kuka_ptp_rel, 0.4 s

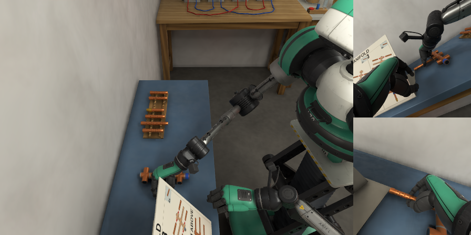R joints 36 15 -48 87 4 -53 71, 587 19 21, 22 41 -89, 97 -18 15, 4, tips 15 33 124, 16 58 125, 7 45 63, -10 42 56, -22 42 51. L joints 12 57 -52 136 -28 -50 81, 414 96 76, 51 -21 -83, -82 16 -55, 13, tips 15 -27 124, 15 -67 125, 6 -44 74, -10 -40 66, -21 -39 60. Torso joints 286. Base. Camera 570 479 837, -8 -72 -69, -99 15 -3

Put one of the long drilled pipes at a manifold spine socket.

R: PTP_REL {A1 -0.29, A2 0.87, A3 0.33, A4 0.51, A5 0.57, A6 0.30, A7 -0.35}
R: GRIP(0.0)
L: GRIP(13.6)
